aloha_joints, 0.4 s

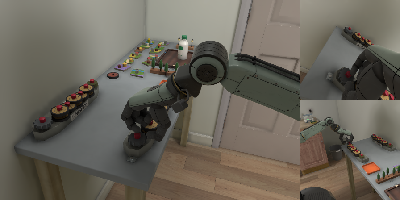R joints -23 -10 116 -11 -68 18, 487 158 794, 4 2 -100, 99 11 4, 8, tips 22 36 128, 24 75 128, 8 52 89, -13 48 80. Torso joints 654. Base. Camera 185 562 1198, 50 -70 -51, -80 -59 3
[-0.409, -0.173, 2.018, -0.188, -1.185, 0.317, 0.07, 0.022, 0.036, 0.128, 0.024, 0.075, 0.128, 0.008, 0.052, 0.089, -0.013, 0.048, 0.080, 0.654, 0.000, 0.000, 0.000]

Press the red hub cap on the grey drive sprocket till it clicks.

[-0.414, -0.149, 2.066, -0.185, -1.300, 0.294, 0.15, 0.022, 0.031, 0.128, 0.021, 0.087, 0.137, 0.008, 0.052, 0.089, -0.013, 0.049, 0.080, 0.653, 0.000, 0.000, 0.000]
